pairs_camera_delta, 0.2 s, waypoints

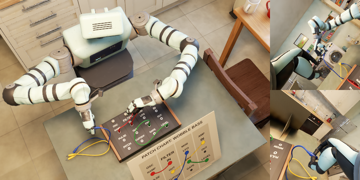R -174 167 1269, 15 51 85, 9 85 -53, 0, tips 15 29 91, 16 46 91, 6 38 53. L -14 97 1258, -47 65 59, 77 -1 64, 12, tips 13 -22 105, 13 -56 106, 5 -37 62. Base. Camera 1414, -2 -45 -89

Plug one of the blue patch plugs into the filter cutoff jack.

R: position x=+23 y=-9 z=-5 rotation rx=+5.8 ry=+16.8 rz=-2.5 grip=-1 thumb thumb_x=+1 thumb_y=+6 thumb_z=-3 index index_x=+1 index_y=-5 index_z=-3 middle middle_x=+0 middle_y=-1 middle_z=+1 | L: position x=-9 y=-1 z=-2 grip=-1 thumb thumb_x=-1 thumb_y=+0 thumb_z=+0 index index_x=+0 index_y=+0 index_z=+0 middle middle_x=+0 middle_y=+0 middle_z=-1 | base forward=+0 left=-1 turn_left=+0.0
